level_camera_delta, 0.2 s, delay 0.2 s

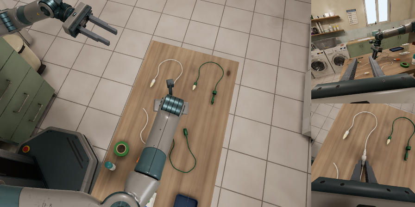R 61 890 353, 5 92 38, 99 0 -11, 15. L -178 673 557, 88 17 -44, -45 3 -89, 46. Camera 1742, 0 92 38, 100 0 0

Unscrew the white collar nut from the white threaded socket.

R498481500511464501485 L582533428501515505498
